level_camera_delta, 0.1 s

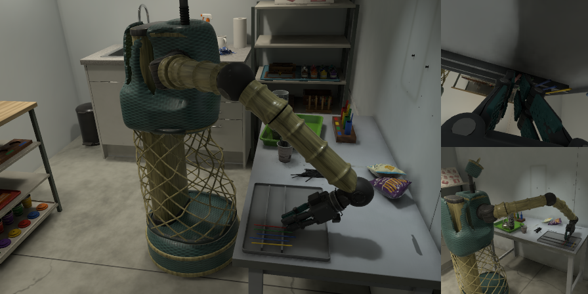R 195 735 920, -80 58 16, -20 0 -98, 11. Base. Camera 778, -2 45 89, 100 4 0

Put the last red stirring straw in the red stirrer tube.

R501500501500500500496 B500500500
